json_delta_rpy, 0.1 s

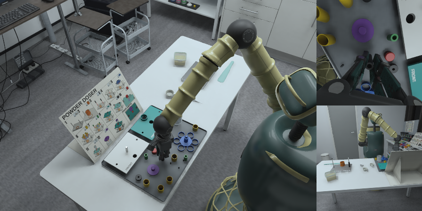R 527 215 58, 0 0 -100, 83 -56 0, 14. Base. Camera 160 798 1185, 37 -55 -75, -84 -55 -1

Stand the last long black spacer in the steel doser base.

{"arm": {"position": {"x": -0.1, "y": -0.1, "z": -0.3}, "grip": 0.04}}
